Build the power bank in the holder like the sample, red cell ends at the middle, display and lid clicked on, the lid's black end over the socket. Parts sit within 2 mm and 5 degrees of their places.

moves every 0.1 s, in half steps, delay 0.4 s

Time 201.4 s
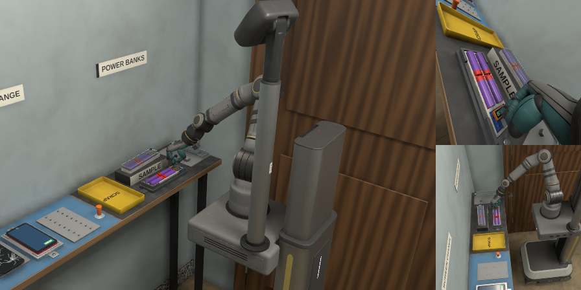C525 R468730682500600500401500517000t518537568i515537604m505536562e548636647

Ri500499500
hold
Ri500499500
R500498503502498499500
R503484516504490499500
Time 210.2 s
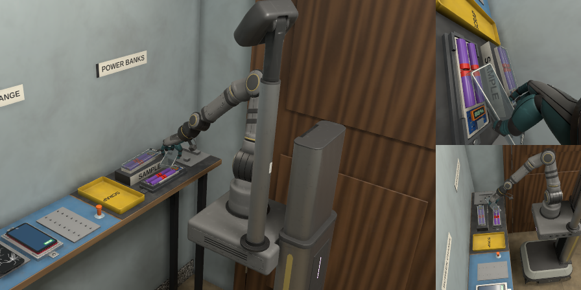C525 R464722682503594533403495523027t512513604i512568605m505538553e535626629

R484512456500530500500
R486526455500532500500
R489526465500526500500
R493518479
hold
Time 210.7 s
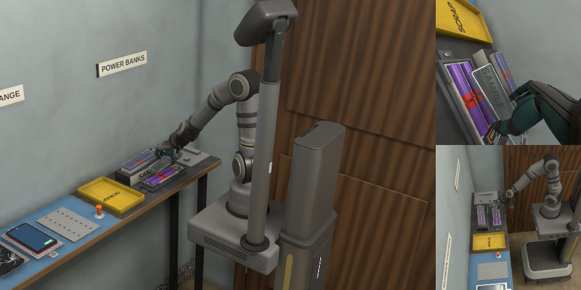C525 R460723673508594533412491547027t512513604i512568605m505538553e526624618

hold
hold
R501508502497500500500
R503516500496500501500
R503520500
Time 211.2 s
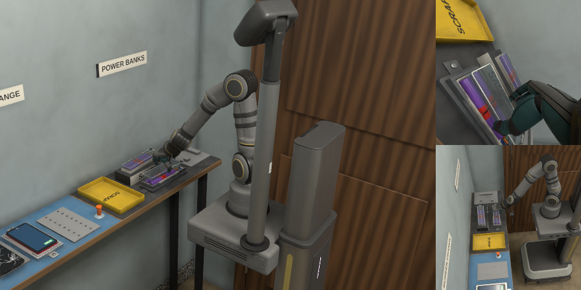C525 R459726668512594532418491556027t512513604i512568605m505538553e524624619

R501518502
hold
R500508503
hold
R503502503
R503502503503500497500
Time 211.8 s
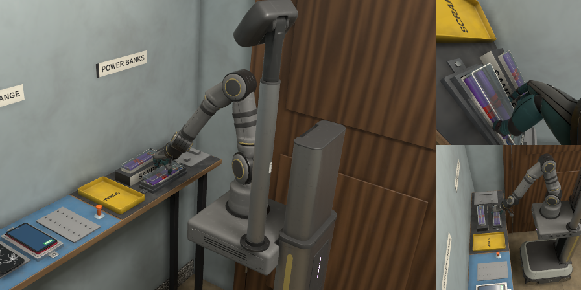C525 R459729668511595530418492556027t512513604i512568605m505538553e522625622

R501504502
R502504499504500499500
R503502497502500499500
R502504499496500493500
R498504501490500485500t500513498i502487499
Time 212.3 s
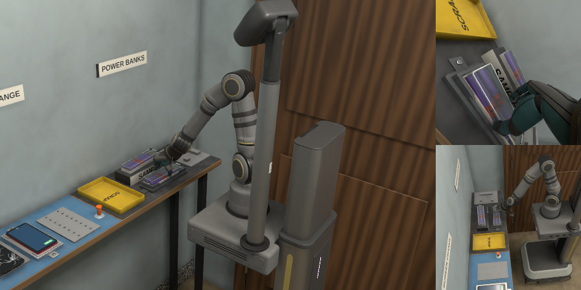C525 R460730668512594531418492556027t512513604i512568605m505538553e522625623

R497504503t500504500i501495500
R498502501494500492500t500499500i500499500
Rt500498500i499500500
Rt501498500i500501500
Rt500497500i500502500
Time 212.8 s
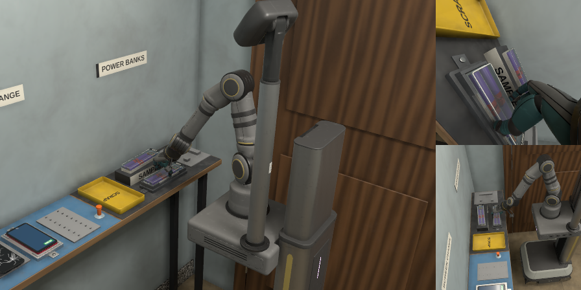C525 R460731668518594529418498557027t512514604i513569605m505538553e521626623

Rt500493500i500505500m500500501
Rt500494500i500505500m500499505
Rt501496500i501502500m500500505
Rm500500505
Rm500500505
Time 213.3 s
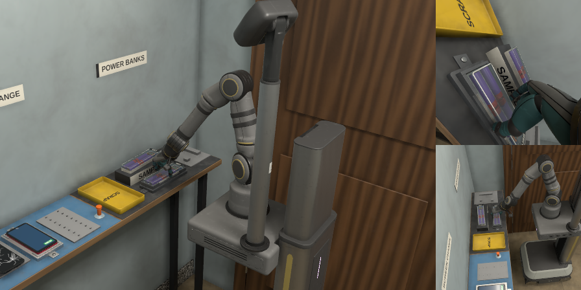C525 R460731668519594527418501557034t512509604i512573605m505538553e521626624

Ri500499500m500499504
hold
hold
R498488501
R498476501498502501500t500503500i500497500
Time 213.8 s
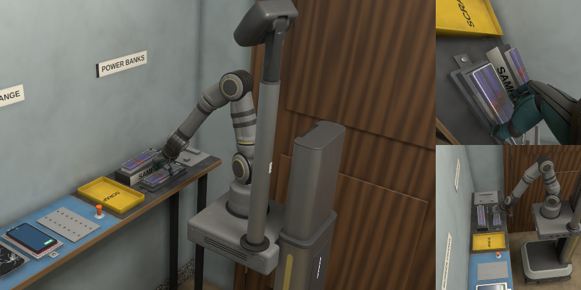C525 R460731668519594527418501557038t513505604i513574605m505537562e521626624

R500474503492514506500t500508500i500491500
R501482504483530514500t500512500i500488500
R501490507475544523500t500511500i500488500
R502492509473552530500t500510500i500488500
R502492509476552530500t500509500i500495500
R504494507479546528500t500507500i500495500
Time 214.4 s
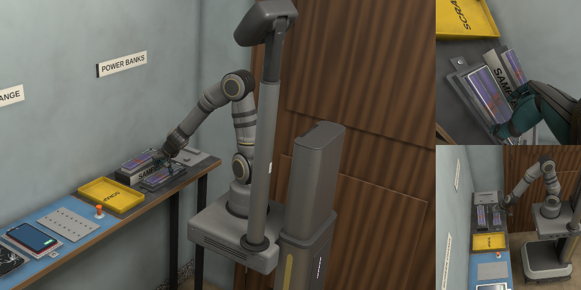C525 R460728668519595524420500560030t513509604i513568605m505536562e522625621

R501498504487530519500t500504499i501493499
R501502502t500501500i500498500
R500504500t500503499i500496499
R500504500t501513496i502487496m500500498
R501504502500500500500t500501500i500499500m500500501
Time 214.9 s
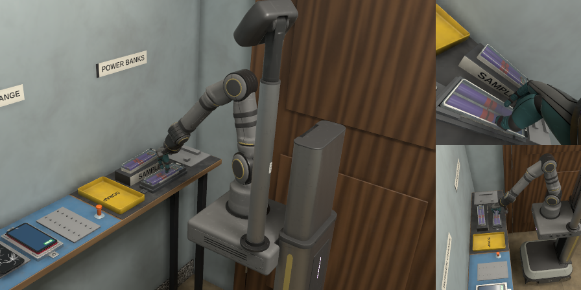C525 R460726669502600502447500585010t513523605i513556605m505536562e524624620

R500506503t500507498i501494498m500500499
R500508503t499494502i498508502m500500501
R498512501
R500514500i499507502
R500518500i499506501
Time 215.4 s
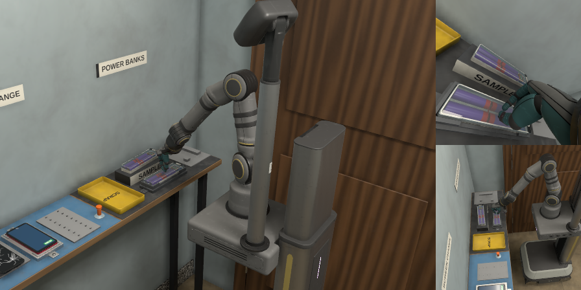C525 R460727669500600500450500587000t513530603i514547604m505536562e523625621

R500520500t500494502i499507502
R500520500t500493502i499508502
Rt500492502i499508502
Rt500491502i499509502
R500512500t500490502i499510502
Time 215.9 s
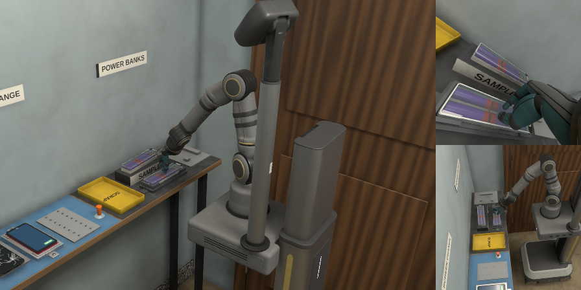C525 R460728669500600501450499587001t513529603i513549604m505536562e522625622

R500502500t499489503i498511503
R500486500t500488503i498512503
R500474500t500488503i498512503
R501474502t500495501i499507501
Rt500504499i500496499
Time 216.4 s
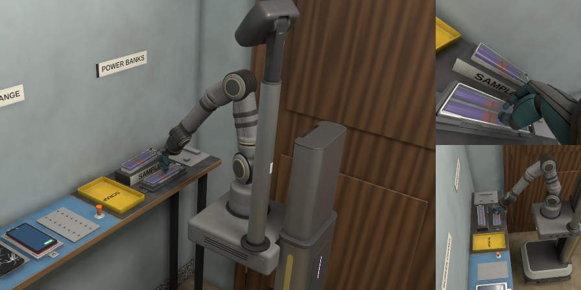C525 R460728669500600501450499587002t513529603i513550604m505536562e523625622

Rt500506498i501493498
Rt500506499
R498500501
R498498501t500497500i500503500
R498482501t500491500i500509500
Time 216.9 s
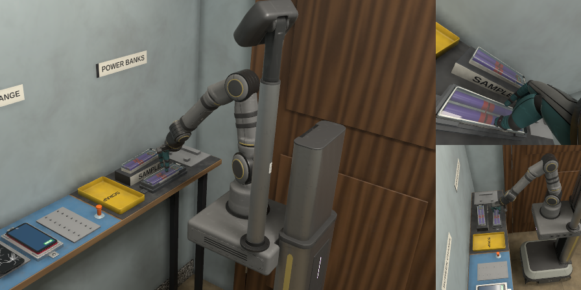C525 R460725669500600500450500587012t513522605i512556606m505536562e525624619

R501460502t500486500i500514500
R501432502t500483500i500517500
R501416502t500486500i500513500
R498418501
R500434500
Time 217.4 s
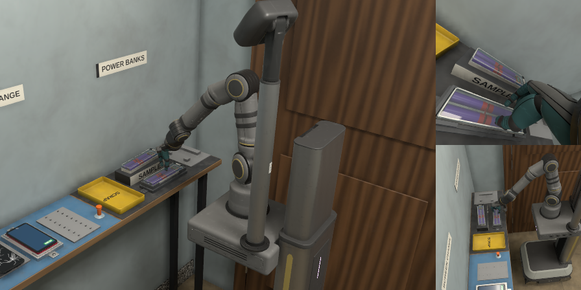C525 R460722669500600500450500587020t513517605i513562605m505536562e526624617

R498460501
R498482501
hold
hold
hold
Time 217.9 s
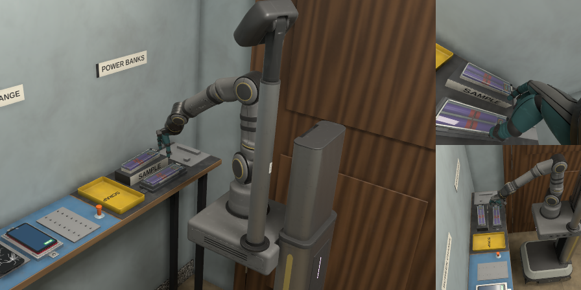C525 R460706669500600501450499587040t513503605i513575605m505536562e532622608

hold
hold
hold
hold
hold
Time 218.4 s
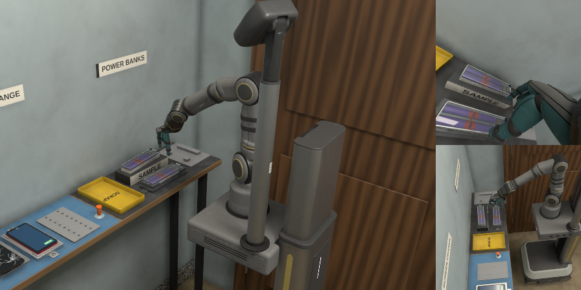C525 R460706669500600500450500587041t513503605i513575605m505536562e532622608

hold
hold
hold
hold
hold
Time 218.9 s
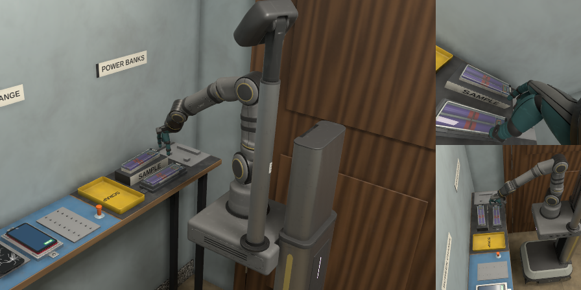C525 R460706669500600501450500587041t513503605i513575605m505536562e532622608

done
